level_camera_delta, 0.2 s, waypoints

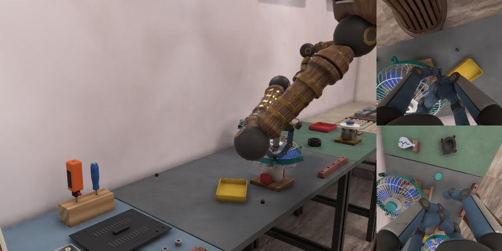R 649 355 2025, -1 100 0, 26 1 -96, 0, tips 0 21 146, 25 0 179, 0 -24 107, -25 0 179. L 359 469 1427, 0 100 0, -20 0 -98, 0, tips 0 -20 147, 16 -1 180, 0 23 111, -15 0 179. Base. Camera 653, 0 24 97, 100 0 0

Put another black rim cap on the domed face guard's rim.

R499500500t500510486i500500500m500498506r500500500 L500513499500501500500t500489484i495500498m500503502r505500497 B500500500
